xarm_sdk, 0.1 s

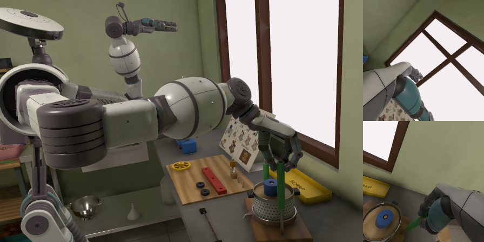R 646 -613 258, 2 -5 -100, 84 -54 5, 7, tips 17 41 152, 32 62 153, 9 75 155. L 610 95 721, 71 -68 -17, -69 -72 3, 119, tips 21 14 152, 30 -130 154, 6 -130 154. Base. Camera 109 -1245 631, 35 90 -26, 92 -38 -11
right.set_servo_cartesian([645.5, -613.4, 257.9, 177.2, 1.9, 57.1])
right.set_gripper_position(53)
right.move_thumb(17.2, 40.7, 152.4)
right.move_index(32.3, 62.1, 152.9)
right.move_middle(9.0, 74.9, 155.0)
left.set_servo_cartesian([610.1, 94.6, 720.5, 171.1, -80.0, -35.0])
left.set_gripper_position(850)
left.move_thumb(21.4, 13.5, 151.9)
left.move_index(29.9, -129.6, 153.6)
left.move_middle(5.8, -130.1, 154.5)
base.move(0.0, 0.0, 0.0)

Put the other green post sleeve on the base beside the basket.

right.set_servo_cartesian([645.6, -613.4, 224.0, 177.1, 1.9, 57.1])
right.set_gripper_position(0)
right.move_thumb(19.8, 66.6, 143.4)
right.move_index(32.3, 61.1, 152.9)
right.move_middle(6.8, 51.1, 142.2)
left.set_servo_cartesian([610.2, 94.7, 720.5, 171.1, -80.0, -35.0])
left.move_thumb(21.3, 13.5, 151.9)
left.move_index(29.9, -129.5, 153.6)
left.move_middle(5.8, -130.0, 154.5)
base.move(0.0, -0.1, 0.0)
